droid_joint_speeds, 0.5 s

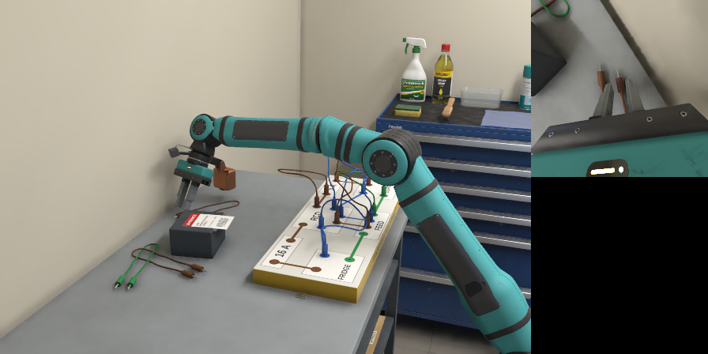R joints 33 34 62 29 79 96, 910 -429 35, 34 35 -87, 72 -70 0, 23. Base. Camera 721 1123 703, -3 -93 -35, -100 4 -1

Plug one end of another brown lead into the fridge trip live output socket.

[0.00, 0.00, 0.03, 0.00, -0.03, -0.02, 0.79, 0.000, 0.000, 0.000]
